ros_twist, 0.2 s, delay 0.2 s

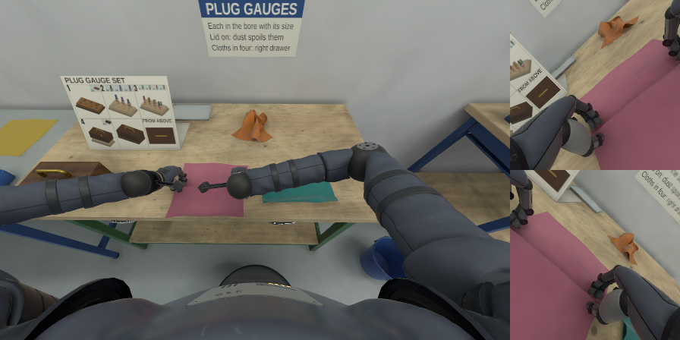R 453 65 915, 1 0 -100, 99 10 1, 11, tips 15 36 124, 23 62 125, 7 62 125, -10 41 65, -21 39 58. L 458 290 915, 1 0 -100, -100 9 -1, 14, tips 15 -33 123, 23 -63 125, 6 -62 125, -10 -41 65, -21 -39 59. Base. Head 0 54. Camera 122 0 1493, 58 0 -81, 0 -100 0

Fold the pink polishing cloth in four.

right_twist: {linear: {x: -0.054, y: -0.001, z: 0.000}, angular: {x: 0.00, y: 0.00, z: 0.00}}
right_gripper: {position: 0.013}
right_thumb: {thumb_x: 0.000, thumb_y: 0.000, thumb_z: 0.000}
right_index: {index_x: 0.000, index_y: 0.000, index_z: 0.000}
right_middle: {middle_x: 0.000, middle_y: 0.000, middle_z: 0.000}
right_ring: {ring_x: 0.000, ring_y: 0.000, ring_z: 0.000}
right_little: {little_x: 0.000, little_y: 0.000, little_z: 0.000}
left_twist: {linear: {x: -0.051, y: 0.000, z: 0.000}, angular: {x: 0.00, y: 0.00, z: 0.00}}
left_gripper: {position: 0.015}
left_thumb: {thumb_x: 0.000, thumb_y: 0.000, thumb_z: 0.000}
left_index: {index_x: 0.000, index_y: 0.000, index_z: 0.000}
left_middle: {middle_x: 0.000, middle_y: 0.000, middle_z: 0.000}
left_ring: {ring_x: 0.000, ring_y: 0.000, ring_z: 0.000}
left_little: {little_x: 0.000, little_y: 0.000, little_z: 0.000}
cmd_vel: {linear: {x: 0.000, y: 0.000}, angular: {z: 0.00}}
head: {pan: 0.00, tilt: 0.00}
